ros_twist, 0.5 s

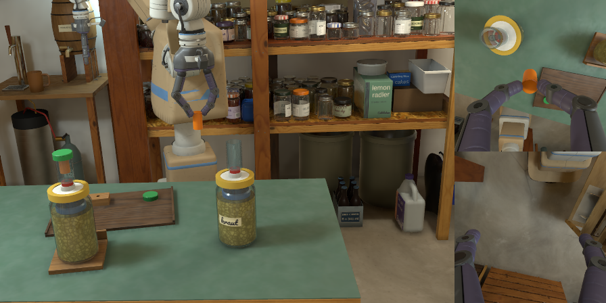R 341 -226 298, 0 0 -100, 0 100 0, 126, tips 0 -74 146, 0 74 147. L 61 737 322, 1 0 -100, 99 15 1, 17, tips 0 17 146, 0 -17 146. Base. Camera 224 1935 668, -18 -92 -35, -98 20 -5

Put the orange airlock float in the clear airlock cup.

right_twist: {linear: {x: -0.002, y: 0.001, z: 0.001}, angular: {x: 0.00, y: 0.00, z: 0.00}}
right_gripper: {position: 0.126}
right_thumb: {thumb_x: 0.000, thumb_y: 0.000, thumb_z: 0.000}
right_index: {index_x: 0.000, index_y: 0.000, index_z: 0.000}
left_twist: {linear: {x: -0.128, y: 0.084, z: 0.014}, angular: {x: 0.00, y: 0.00, z: 0.00}}
left_gripper: {position: 0.002}
left_thumb: {thumb_x: 0.000, thumb_y: 0.000, thumb_z: 0.000}
left_index: {index_x: 0.000, index_y: 0.000, index_z: 0.000}
cmd_vel: {linear: {x: 0.000, y: 0.000}, angular: {z: 0.000}}
